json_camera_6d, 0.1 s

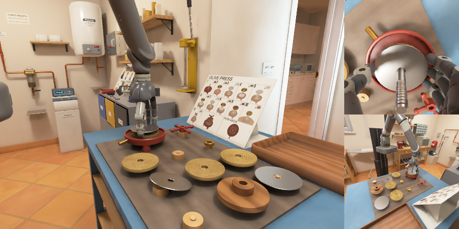R -110 45 803, 1 97 26, 7 -26 96, 109, tips 0 -68 176, 30 57 178, 0 64 178, -30 59 178. Base. Camera 324, -1 -97 -24
{"arm": {"position": [-0.110, 0.045, 0.803], "rotation": [-0.997, -0.012, 0.072, 0.073, -0.257, 0.964], "gripper": 0.109, "thumb": [0.000, -0.068, 0.176], "index": [0.030, 0.057, 0.178], "middle": [0.000, 0.064, 0.178], "ring": [-0.030, 0.059, 0.178]}, "base": [0.000, 0.000, 0.000]}

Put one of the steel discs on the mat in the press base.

{"arm": {"position": [-0.110, 0.049, 0.804], "rotation": [-0.997, -0.008, 0.073, 0.072, -0.260, 0.963], "gripper": 0.113, "thumb": [0.000, -0.070, 0.176], "index": [0.030, 0.061, 0.178], "middle": [0.000, 0.067, 0.178], "ring": [-0.030, 0.062, 0.178]}, "base": [0.000, 0.000, 0.000]}
